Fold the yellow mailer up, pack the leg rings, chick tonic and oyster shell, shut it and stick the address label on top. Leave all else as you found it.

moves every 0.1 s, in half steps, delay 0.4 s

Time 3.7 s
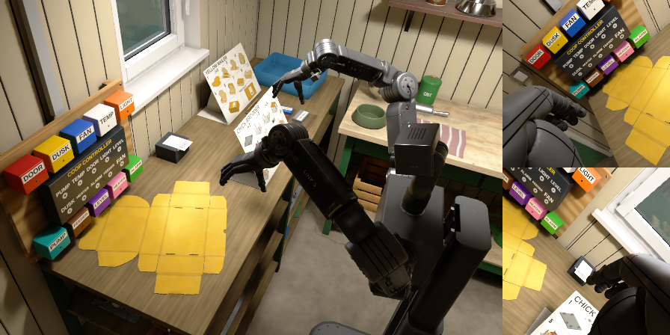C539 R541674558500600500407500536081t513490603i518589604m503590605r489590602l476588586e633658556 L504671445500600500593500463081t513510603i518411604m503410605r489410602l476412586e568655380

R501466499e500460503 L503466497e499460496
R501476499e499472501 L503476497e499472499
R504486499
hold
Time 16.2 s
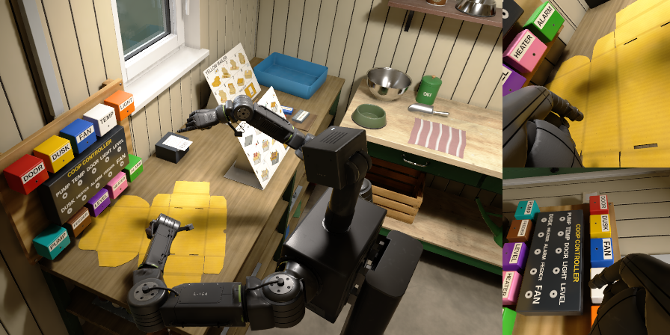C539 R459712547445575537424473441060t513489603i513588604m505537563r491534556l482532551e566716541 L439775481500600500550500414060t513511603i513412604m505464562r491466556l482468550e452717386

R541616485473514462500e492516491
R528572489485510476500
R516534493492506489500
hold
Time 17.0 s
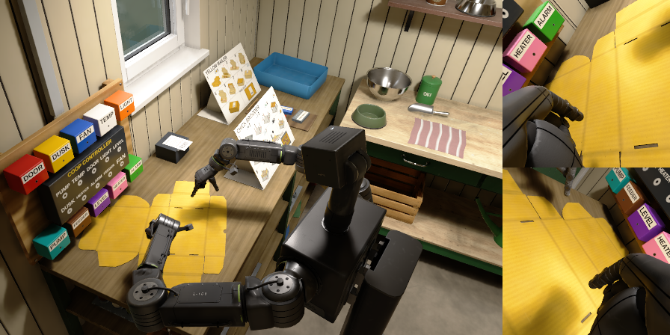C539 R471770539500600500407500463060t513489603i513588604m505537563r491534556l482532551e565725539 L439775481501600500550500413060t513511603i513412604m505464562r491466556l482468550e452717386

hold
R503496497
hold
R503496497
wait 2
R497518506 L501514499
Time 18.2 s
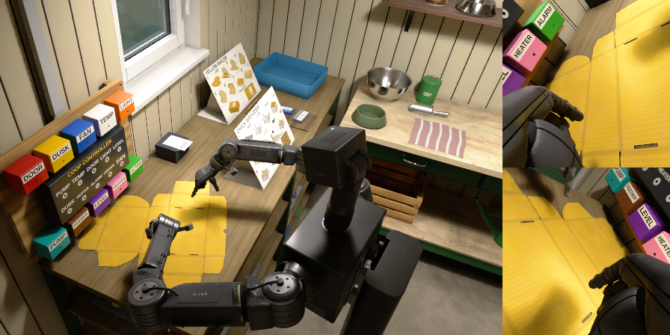C539 R471770539500600500407500463060t513489603i513588604m505537563r491534556l482532551e565725539 L439775481501600500550500414060t513511603i513412604m505464562r491466556l482468550e452717386

R486584523 L501564499e511528517
R499560507 L503546497500502503500
R511534489503506500500 L501526490501506501500
R526514475503512500500 L500512483501510501500
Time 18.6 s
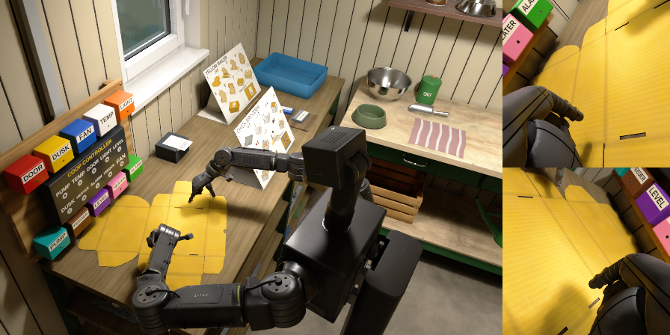C539 R467786545500600499407500462060t513489603i513588604m505537563r491534556l482532551e557731533 L439788481501600500550499414060t513511603i513412604m505464562r491466556l482468550e454724388

R540502455503520500500e579508537 L496502473500518500500
R554500438500526500500 L495500466500524500500
R563500424500528500500 L493500462500530500500
R564500417497530500500i500501500 L493500459500532500500i500499500
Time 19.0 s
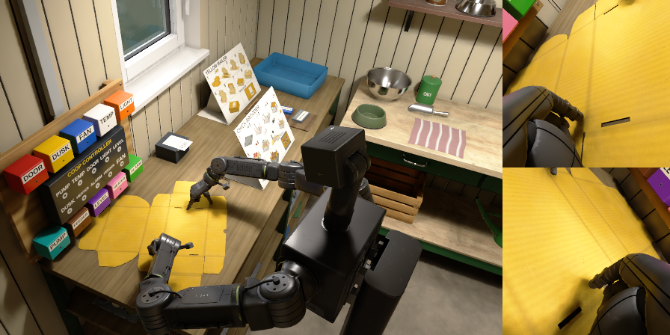C539 R465798548500600499407500463060t513489603i513588604m505537563r491534556l482532551e551735528 L439798481500600500549500413060t513511603i513412604m505464562r491466556l482468550e455728390

R563500416497530500500 L495500460500532500500t498500500
R563500416497532500500i500501500 L496500462500532500500
R560500416499532499500t501500500 L499498465500532500500
R559500414500532500500 L500500466500532500500t498500500
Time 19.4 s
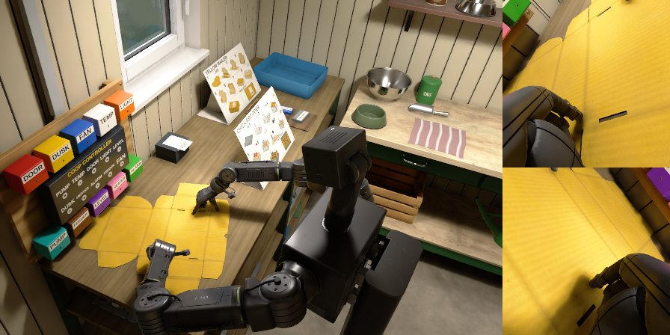C539 R473798540500600501403500476061t512489603i513588604m505537563r491534556l482532551e566736534 L438798477500600500538500408061t514511603i513411604m505464562r491466556l482468550e454726385

R557500416500530500500 L502500467500532500500t498500500i501501501
R556500414500532500500i501500500 L502500470500532500500
R556500414500532500500 L503500472500532500500
R553500414500532500500 L506500475500532500500
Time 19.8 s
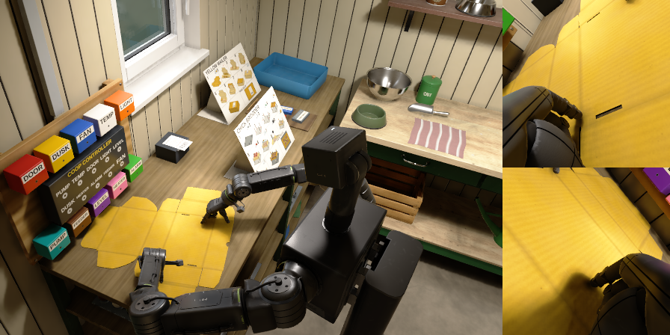C539 R483798526500600500400500494061t512490603i513590604m505537563r491534556l482532551e578737537 L437798471500600500520500402061t513510603i513410603m505464562r491466556l482468550e453723381

R546498427500526500500t501500500e513530482 L506500477501526499500i500501500
R533498442500520500500e504522484 L507500482501520499500e501504493
R520498466499512499500 L504500487500512500500t499501500
R510500482499506499500 Li500498499
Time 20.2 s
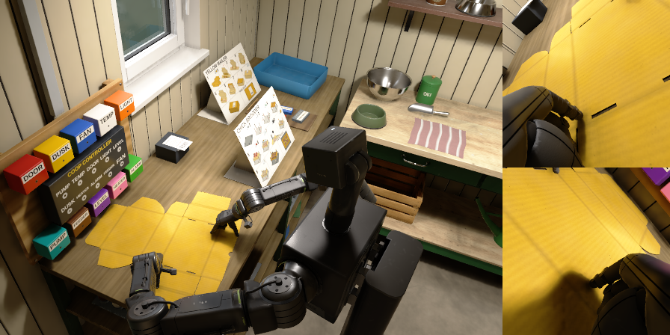C539 R492798511500600500401500512061t512490603i513588604m505537563r491534556l482532551e586742535 L437798466500600500502500400060t512510603i513411604m505464562r491466556l482468550e453723377

Li500497499
Lt500501500i500496499
Ri499502499
Li501497499
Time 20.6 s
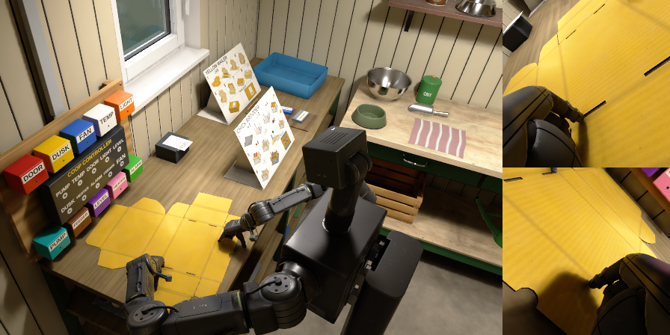C539 R499798501500600500403499525060t513490603i513588604m505537563r491534556l482532551e588746532 L438798463500600501489501401059t512510603i513414605m505464562r491466556l482468550e453723375

L503500500t501501499
Lt501501500
R503502500
Ri500503499
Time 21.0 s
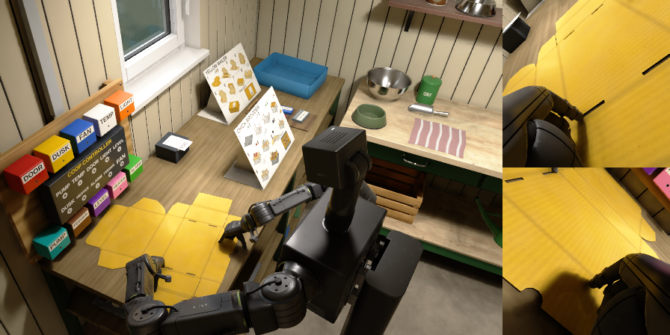C539 R499798500500600500403500526060t513490603i513588604m505537563r491534556l482532551e588746532 L438798462500600500488500401061t512511603i512411604m505464562r491466556l482468550e453723375

Lt501500500
hold
Li500501500
R500500500
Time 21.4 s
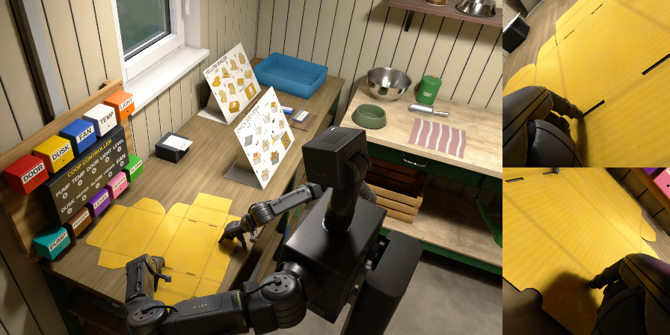C539 R499798500500600500403500526060t513490603i512588604m505537563r491534556l482532551e588746532 L438798462500600500488500401062t512511603i513410603m505464562r491466556l482468550e453723375

Ri501500500 Lt501499500
hold
Lt502499500
hold
Li499501501
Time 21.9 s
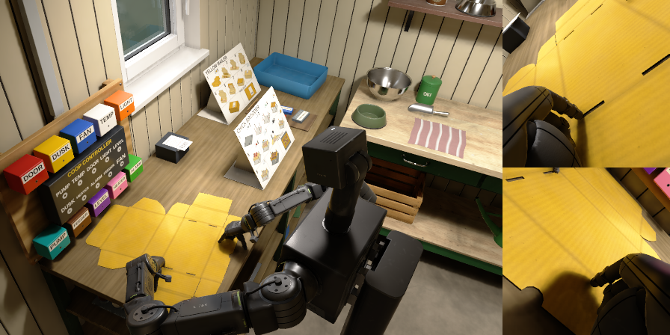C539 R499798500500600500403500526061t513490603i512590603m505537563r491534556l482532551e588746532 L438798462500600500488500401062t512512603i513410603m505464562r491466556l482468550e453723375

Lt501498501i499502501
Lt501497501
Ri500499500
Lt501496501
hold
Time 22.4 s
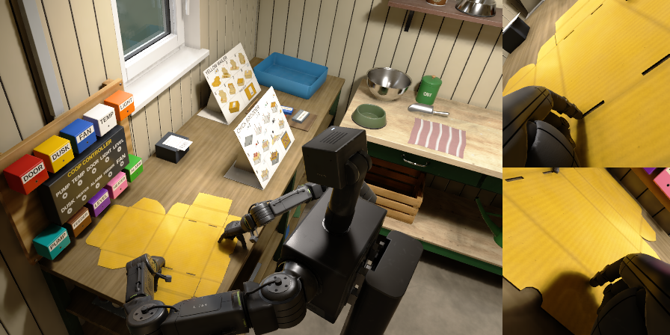C539 R499798500500600500403500526061t513490603i513590603m505537563r491534556l482532551e588747532 L438798462500600500488500401061t513511603i513410603m505464562r491466556l482468550e453723375

Li500501500
Lt500498500
Li501501500
Ri500499500 Lt500498500
Lt500498500
Ri500497501 Li501502501
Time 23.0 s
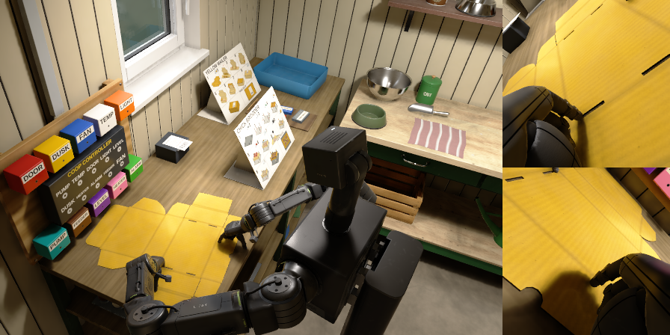C539 R499798500500600500403500526061t513490603i513589603m505537563r491534556l482532551e588747532 L438798462500600500488500401059t514509603i512411604m505464562r491466556l482468550e453723375

Ri500495502 Li500504501
Ri500494502 Li500505501
Ri500493502 Lt499498500i500505501
Ri500492502 Li500505501
Ri500492502 Li500505502
Ri500492502 Li500506502
Ri501492502 Li500507502
Ri501492502
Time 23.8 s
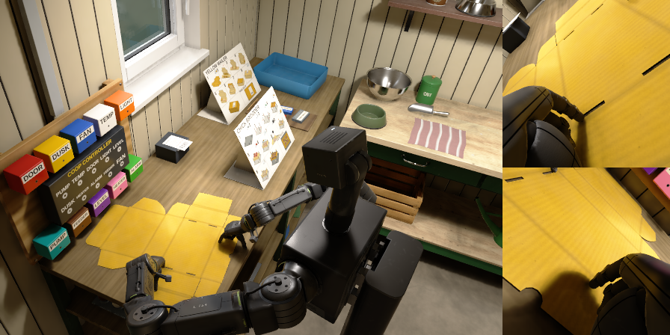C539 R499798500500600500403500526060t513490603i513587604m505537563r491534556l482532551e588746532 L438798463500600500488500401055t514507603i513414604m505464562r491466556l482468550e453723375

Ri501492502 Lt500502501
Ri501491502 Lt500503501i500506501
Lt500503500
Lt500503499
Lt500503499
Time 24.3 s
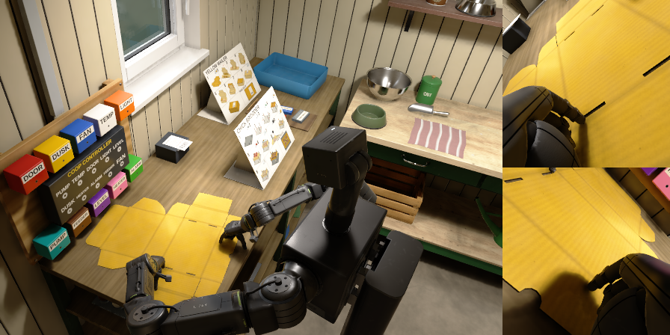C539 R499798500499600500403499526058t513490603i513584605m505537563r491534556l482532551e588746532 L438798463500600501488501401053t513506603i513417605m505464562r491466556l482468550e453723375

Ri500493501 Lt500503499
hold
Lt500501500
Lt500499500
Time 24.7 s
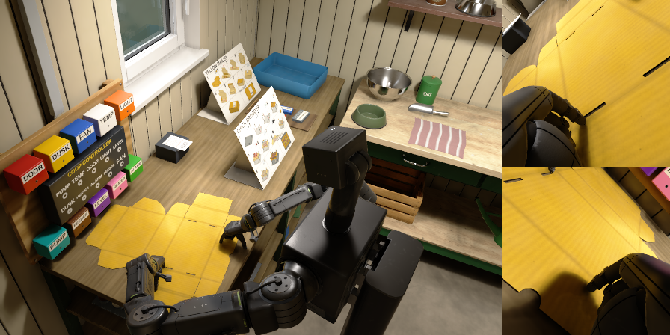C539 R499798500499600500403499526058t513490603i513583606m505537563r491534556l482532551e588746532 L438798463500600501488501401056t513509603i513418606m505464562r491466556l482468550e453723375

hold
hold
hold
hold
Li501506501
hold
hold
hold
hold
hold
hold
Li500506501
hold
hold
Ri501493501
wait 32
R503500500
R496488507500496497500
R486478520500490497500
R464476546500480500500i500498501
R447482572500468500500i499509499
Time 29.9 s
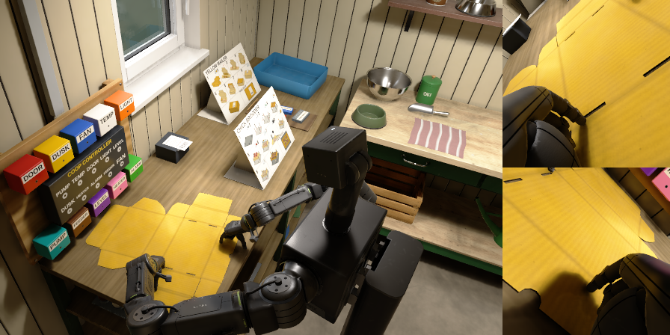C539 R499798500499600500403499526058t513490603i513582605m505537563r491534556l482532551e588746532 L438798463500600501488501401057t513510603i513419606m505464562r491466556l482468550e453723375

R431492593500460500500i499512498
R426498598500458500500i499510497
R431504590500462503500 L501504496
R443508576500468503500 L501506496
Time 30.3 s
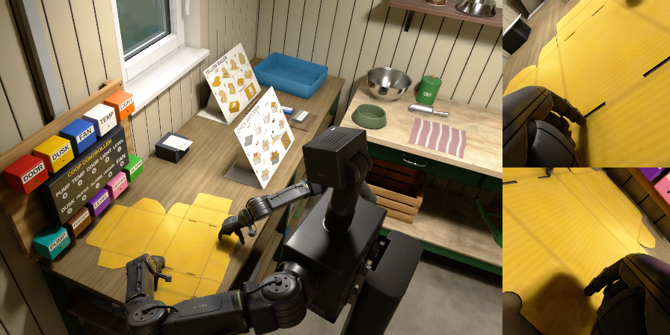C539 R496795505500600500402500519055t513489603i514577607m505537563r491534556l482532551e587744533 L438798463500600501488501401056t513510603i513419606m505464562r491466556l482468550e453723375

R466518548500480503500i500503499 L501508496
R484526521 L501510496497502500500
R506522494501502501500 L499510493497506500500
R520514478500510500500t499500500 L499510490497510500500
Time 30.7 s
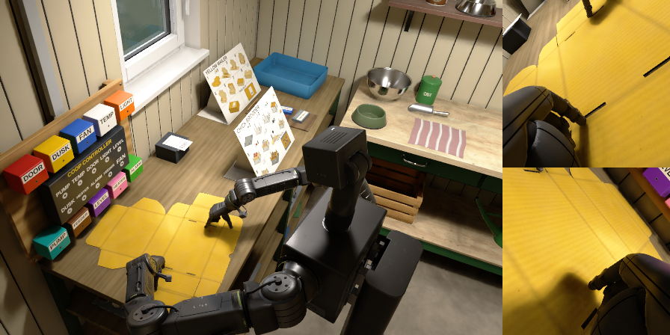C539 R484795521501600500400501495059t513489603i513586605m505537563r491534556l482532551e580738537 L438798463500600501488501401056t513510603i513419606m505464562r491466556l482468550e453723375

R536508456501518499500 L496510484497518500500
R549508441501524499500t502499500i501501500 L494510480497524500500t500501500
R556508431500528500500t504499500 L494508480497530500500
R557508427500530500500t505499500i502500500e538526488 L494508480497530500500
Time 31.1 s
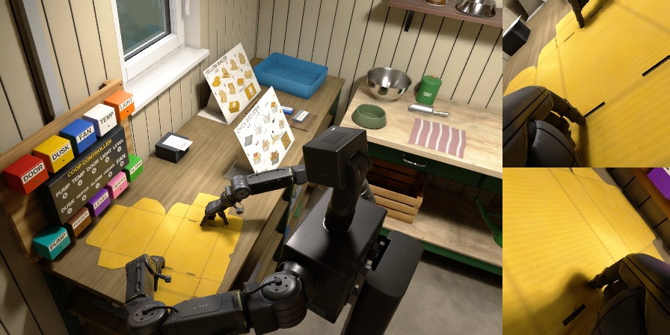C539 R481798525500600500400500490060t512490603i512588604m505537563r491534556l482532551e576737536 L438798463500600501486501401057t513510603i513418605m505464562r491466556l482468550e454724375

R556506425500532500500t506499500i502499501e533528485 L496508482496532501500
R553506425500532500500t507499500e527532482 L497508483496530501500
R544506434499528501500t507499500i502498501e521532482 L500508486497526500500
R534506447499522501500t507499500 L500508489497520500500
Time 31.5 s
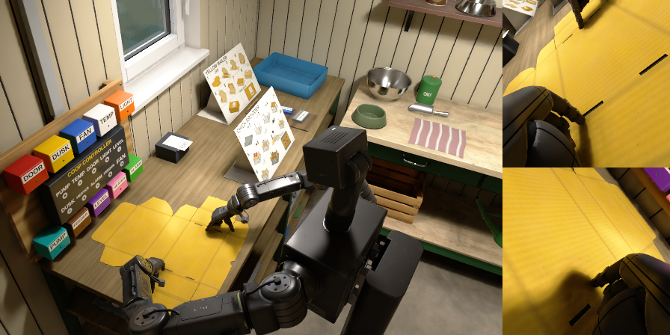C539 R488798516500600500400500503061t509490603i512591603m505537563r491534556l482532551e581740535 L437798460500600502473502404057t513510603i512418605m505464562r491466556l482468550e454726375

R523506466t507499500i501496502
R514506480t507500500 Lt501499500i502507502
hold
Rt506501500i501496502 Lt501498500
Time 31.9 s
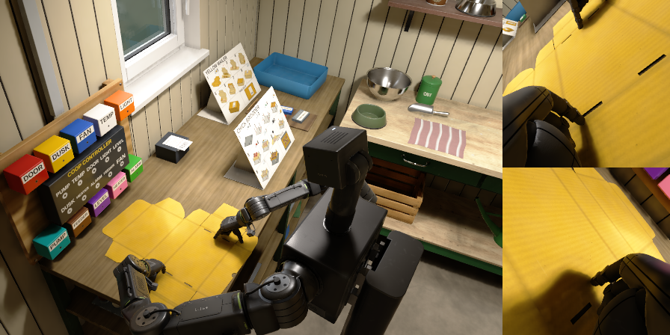C539 R496799505500600500402500520063t511489603i513591603m505537563r491534556l482532551e586744533 L436798458500600502457502410058t512511603i512418605m505464562r491466556l482468550e455727376

Rt507501500 Lt501498500
Lt501497500i502506501
Ri500494502 Lt502497501i502505501
Rt506502500
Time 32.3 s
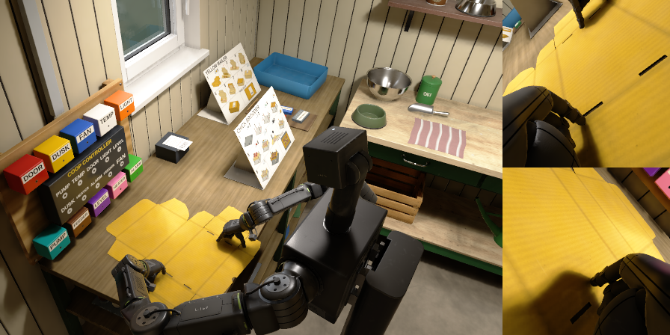C539 R498799502500600500403500524063t513488602i513591603m505537563r491534556l482532551e587746532 L436798458500600502454502411057t513510603i513418606m505464562r491466556l482468550e455728377

Rt505503500 Li502504501
Rt504504501i500494502 Lt501498500
Rt503504501i500493502 L503510497497502500500
Rt499505501 Lt500498500
Rt501504501 Lt502499500i502504501
Rt499504501i500493503 Lt501499500
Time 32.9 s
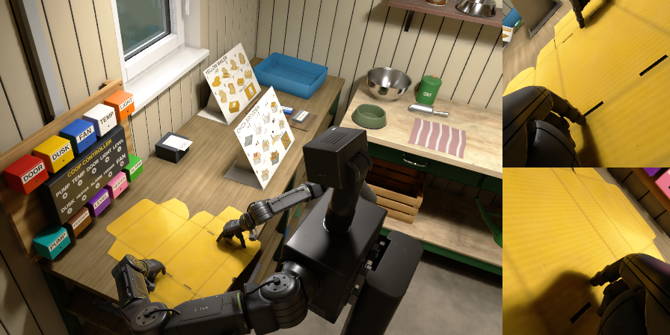C539 R498799502500600500403500523063t515489602i513591603m505537563r491534556l482532551e587746532 L436798458500600501454501411055t514508603i513418606m505464562r491466556l482468550e455728377

Rt503504501i501492503 Lt500499500
Rt502504501
Li502503501
Ri501492503
Rt501504501
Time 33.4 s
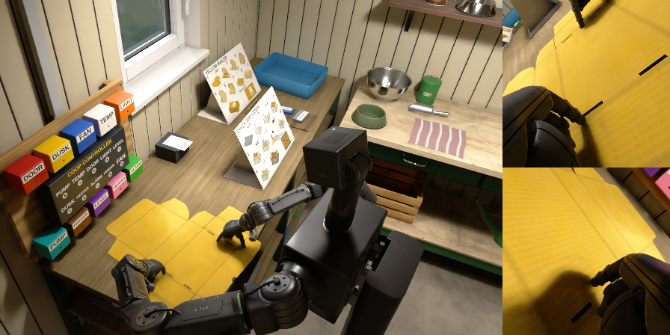C539 R498799502500600500403500524062t513489602i512590603m505537563r491534556l482532551e587746532 L436798458501600501454501411055t514508603i513418606m505464562r491466556l482468550e455728377

Rt499504501 Lt499498500
Rt502504501 Li502502500
hold
Rt502504501
Rt501504501i501492503
Rt499504501 Li502503501
Rt503504502 Lt500499500i502504501
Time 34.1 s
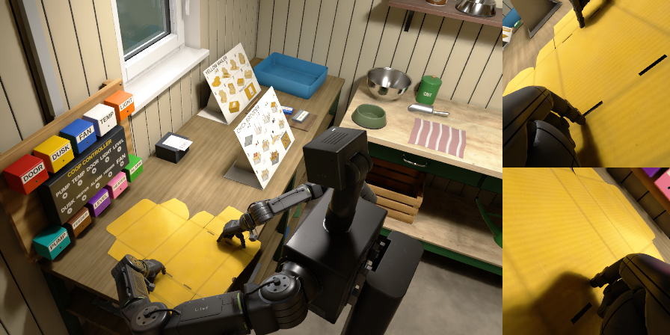C539 R498799502499600500403499524061t514489602i513589604m505537563r491534556l482532551e587746532 L436798458501600501454501411055t514508603i513417605m505464562r491466556l482468550e455728377

Rt502504501
Li502505501
Lt501498500i502506501
Rt498504501 L503508497i502506502
R501504499t502503501 L501506499497498500500t500495503i500505501
R500502497 L497496500497492500500t500490499i500503501
R497498500 L493486504499482499500t500484491i500501500
R492490500501498499500t501503501i501494502 L484470507500470494500t501478492i500510501r500500499
R486480500504494499500t499503501 L480462511501462493500t501477499i501526499m500500498r500500497l501499498
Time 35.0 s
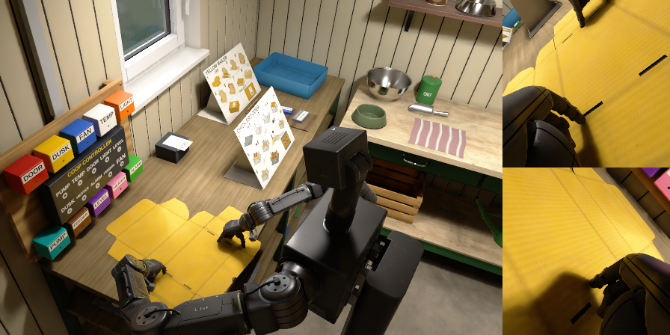C539 R498799502499600500403499524060t514490602i513588604m505537563r491534556l482532551e587746532 L436798458501600501454501411055t514508602i513417605m505464562r491466556l482468550e455728377

R482470501504492499500t497500501i501498501 L479468513503456492500t501475498i503538489m500500497
R473466504506490500500t498497501i500503499 L477480514503454492500t498510499i499493495m500500501r500500501l500500501e496484499
R460472505507488501500t496497500i499506498 L476490515504452490500t498515493i498484490e496490504
R449482508508486503500t500497500i499506498 L476496515503452492500t499515493i498481492e497488503
